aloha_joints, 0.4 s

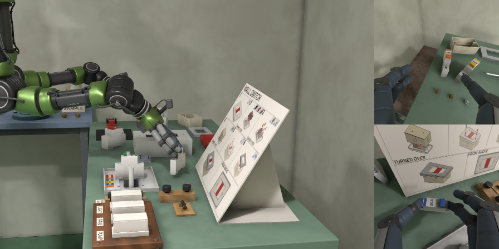R joints 19 6 94 37 -64 66, 642 -371 81, 62 -35 -70, -35 -92 15, 47, tips 0 -32 145, 12 41 147, -12 23 147. L joints 27 -6 101 58 -63 45, 582 353 83, 79 21 -57, 26 -97 0, 95, tips 0 57 145, 12 -56 147, -12 -56 147. Torso joints 705. Base. Camera 423 -1741 468, 17 96 -22, 98 -17 2
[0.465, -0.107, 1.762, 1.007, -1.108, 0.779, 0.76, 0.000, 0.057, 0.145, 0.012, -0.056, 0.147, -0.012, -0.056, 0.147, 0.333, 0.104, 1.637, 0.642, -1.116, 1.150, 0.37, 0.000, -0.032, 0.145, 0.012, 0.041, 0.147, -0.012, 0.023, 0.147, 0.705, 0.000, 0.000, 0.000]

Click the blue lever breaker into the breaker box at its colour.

[0.466, -0.107, 1.762, 1.008, -1.108, 0.778, 0.76, 0.000, 0.057, 0.145, 0.012, -0.056, 0.146, -0.012, -0.056, 0.146, 0.320, 0.101, 1.597, 0.626, -1.079, 1.142, 0.25, 0.000, -0.015, 0.141, 0.012, 0.041, 0.147, -0.012, 0.000, 0.139, 0.705, 0.000, 0.000, 0.000]
